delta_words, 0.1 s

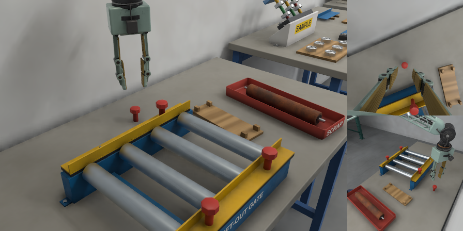R -133 451 994, 1 100 -1, 96 -1 28, 54. Base. Camera 611, 0 51 86, 100 1 0

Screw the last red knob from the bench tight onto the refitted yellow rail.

R left 3 down 38 away 3 tipaway 1 ccw 16 B500500500
